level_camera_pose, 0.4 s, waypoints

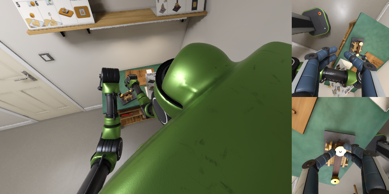R -164 853 627, 3 100 -3, 75 -4 -66, 18, tips 0 -19 144, 12 16 146, -12 16 145. L -202 555 383, 1 100 -1, -56 1 83, 16, tips 0 17 146, 12 -16 146, -12 -16 147. Base. Head -54 57. Camera 1814, 0 84 54, 100 0 0
R459713407503600497575496434018t500500500i500500500m500500500 L449639346501600499444501583016t500500500i500500500m500500500 B500500500 E500500

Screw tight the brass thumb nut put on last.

R459713407502600497559496419003t500515495i500488495m500490497 L450639346501600500444501583017t500499500
